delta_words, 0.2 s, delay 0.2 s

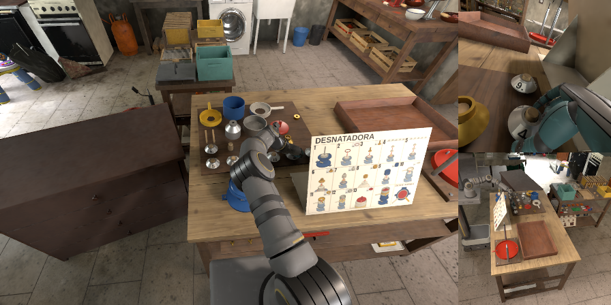R 285 713 614, 19 90 40, 92 -2 -39, 38, tips 12 4 104, 12 74 105, 5 36 62. Base. Head -6 49. Camera 740, 0 75 66, 100 0 0

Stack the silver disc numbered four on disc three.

R right 1 up 6 close 4t501503500i501498500m500500498
